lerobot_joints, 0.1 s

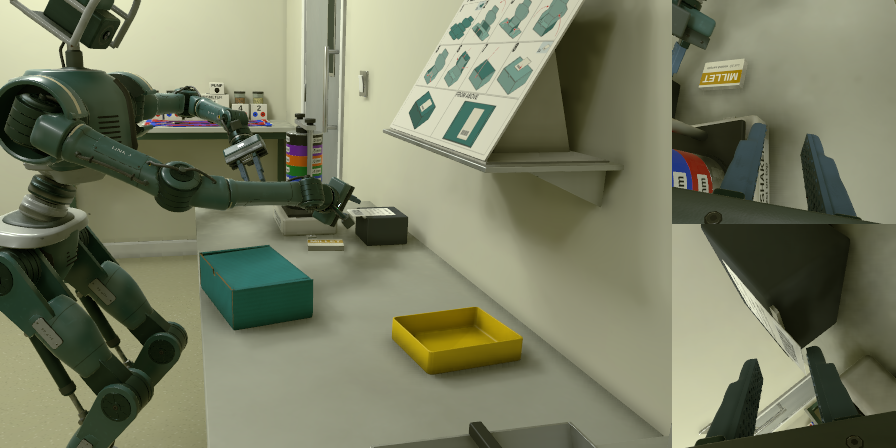R joints 64 0 -62 38 -68 33 43, 676 117 93, 42 84 -35, -44 -15 -89, 37. L joints 82 80 -90 130 -88 39 -50, 410 192 141, 39 -60 -70, -89 -7 -45, 30. Torso joints 313. Base. Camera 753 -1449 464, -7 96 -26, 100 8 2
{"right_j1.pos": 64.1, "right_j2.pos": -0.2, "right_j3.pos": -62.3, "right_j4.pos": 38.5, "right_j5.pos": -68.1, "right_j6.pos": 32.9, "right_j7.pos": 43.2, "right_grip.pos": 33, "left_j1.pos": 81.8, "left_j2.pos": 80.4, "left_j3.pos": -90.4, "left_j4.pos": 129.8, "left_j5.pos": -88.4, "left_j6.pos": 39.1, "left_j7.pos": -49.7, "left_grip.pos": 27, "t1.pos": 313.3, "forward.pos": 0.0, "left.pos": 0.0, "turn_left.pos": 0.0}

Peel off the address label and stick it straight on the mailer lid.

{"right_j1.pos": 64.7, "right_j2.pos": -3.0, "right_j3.pos": -61.1, "right_j4.pos": 33.8, "right_j5.pos": -67.1, "right_j6.pos": 33.5, "right_j7.pos": 40.3, "right_grip.pos": 33, "left_j1.pos": 81.8, "left_j2.pos": 80.4, "left_j3.pos": -90.4, "left_j4.pos": 129.8, "left_j5.pos": -88.4, "left_j6.pos": 39.1, "left_j7.pos": -49.8, "left_grip.pos": 27, "t1.pos": 313.3, "forward.pos": 0.0, "left.pos": -0.1, "turn_left.pos": 0.0}
